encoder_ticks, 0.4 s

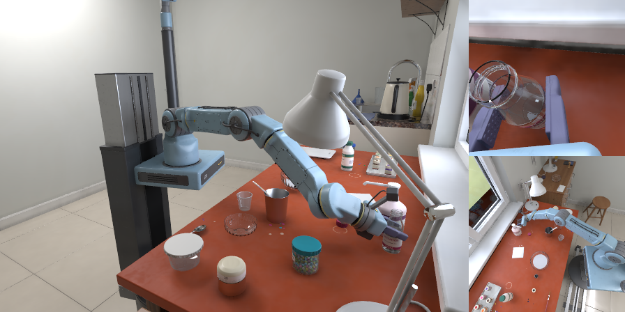R joints 32 79 0 48 89 41 51, 817 -346 60, 90 10 -42, 11 -99 -2, 42. Torso joints 502. Base. Camera 603 -1033 446, -27 92 -28, 96 28 -2
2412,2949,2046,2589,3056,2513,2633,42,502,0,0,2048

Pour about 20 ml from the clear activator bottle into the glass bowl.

2431,2898,2071,2686,3107,2507,2551,36,502,0,0,2048
